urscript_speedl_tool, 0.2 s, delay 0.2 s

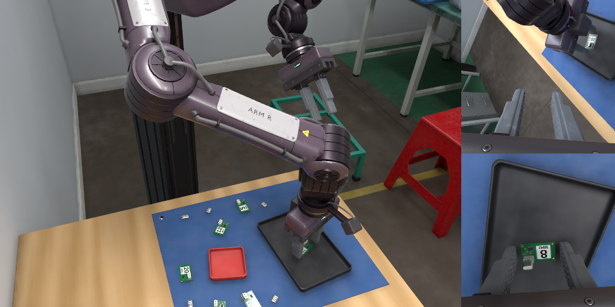R 159 689 542, -1 100 3, -73 2 -68, 48. L 189 459 698, 34 65 -68, -60 70 38, 30. Base. Camera 715, 0 63 78, 100 0 0

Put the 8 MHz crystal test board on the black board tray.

speedl(in_tool([0.000, -0.004, -0.167, 0.00, 0.00, 0.00]), a=5) # right
rq_move(125) # right
speedl(in_tool([0.000, 0.000, 0.000, 0.00, 0.00, 0.00]), a=5) # left
rq_move(186) # left
set_base([0.000, 0.000, 0.00])
